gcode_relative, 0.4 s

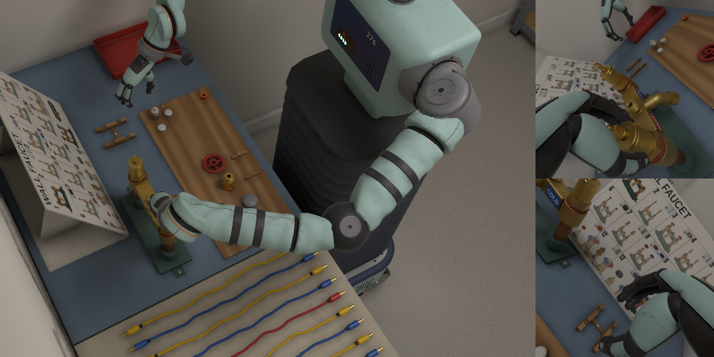R 476 -253 145, 0 1 -100, 98 19 1, 45, tips 12 10 104, 21 68 105, 5 68 105. L 564 83 173, 0 2 -100, -15 99 2, 34, tips 14 -16 104, 20 -62 105, 5 -62 105. Base. Camera 813 695 1458, -32 -40 -86, -86 50 9

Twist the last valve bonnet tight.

T1 G91 G1 X-0.4 Y1.0 Z0.5 A0.0 B0.0 C0.0 S44.9
T2 G91 G1 X-1.1 Y1.4 Z-0.3 A0.0 B-0.4 C47.5 S33.6
